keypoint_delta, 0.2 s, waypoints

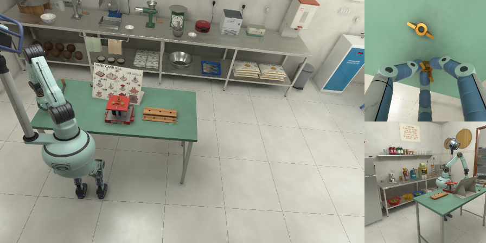R -921 1395 1332, 0 100 0, -17 0 -99, 12, tips 0 -12 146, 15 8 146, -12 6 146. Base. Camera 1437, 8 73 68, 99 -11 0

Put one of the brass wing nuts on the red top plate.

R539473509500500488501500513t500507497i488494494m511494494 B500501500
